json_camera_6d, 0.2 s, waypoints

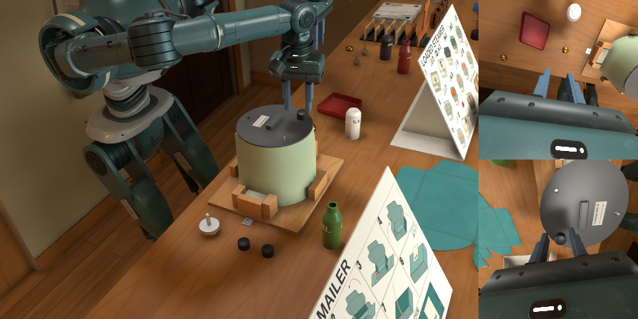R 135 -125 1039, 10 80 60, -93 -15 35, 38. L 212 -321 1239, 9 79 61, -50 56 -66, 30. Base. Camera 761, -10 -80 -60
{"right": {"position": [0.135, -0.125, 1.039], "rotation": [-0.365, 0.588, -0.722, -0.926, -0.148, 0.347], "gripper": 0.038}, "left": {"position": [0.212, -0.321, 1.239], "rotation": [0.860, 0.243, -0.448, -0.502, 0.563, -0.657], "gripper": 0.030}, "base": [0.000, 0.000, 0.000]}

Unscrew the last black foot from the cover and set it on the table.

{"right": {"position": [0.146, -0.132, 1.063], "rotation": [-0.504, 0.568, -0.651, -0.858, -0.238, 0.456], "gripper": 0.038}, "left": {"position": [0.212, -0.320, 1.239], "rotation": [0.859, 0.235, -0.454, -0.502, 0.557, -0.661], "gripper": 0.030}, "base": [-0.001, 0.000, 0.000]}
